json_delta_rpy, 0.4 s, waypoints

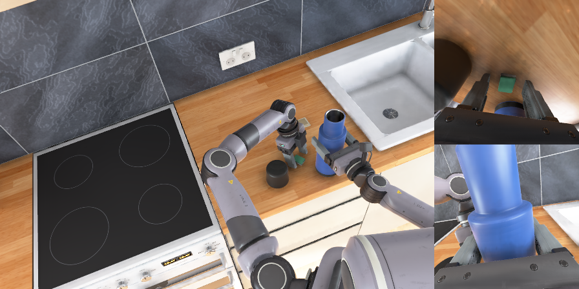R 530 266 146, 64 77 0, 77 -64 -1, 76. L 513 350 20, -4 -25 -97, 97 -23 2, 58. Camera -154 147 1014, 49 38 -78, 43 -89 -16

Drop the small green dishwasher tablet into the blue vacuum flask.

{"right": {"position": {"x": -0.2, "y": -0.1, "z": 0.6}, "rotation": {"roll": 0.1, "pitch": 0.0, "yaw": 0.1}, "grip": 0.70}, "left": {"position": {"x": 0.1, "y": 0.0, "z": -2.3}, "rotation": {"roll": 0.1, "pitch": 0.0, "yaw": 0.0}, "grip": 0.21}}
